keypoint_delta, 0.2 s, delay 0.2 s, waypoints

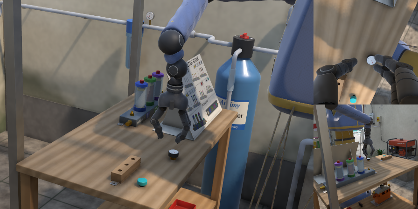R 108 709 1585, 0 100 0, 98 0 -17, 46, tips 0 -35 177, 15 33 178, -15 33 178. Base. Camera 798, 3 35 94, 100 -8 0

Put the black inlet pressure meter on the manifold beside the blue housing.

R517520481496500501505500500t500500500i500501500m500501500 B500500500
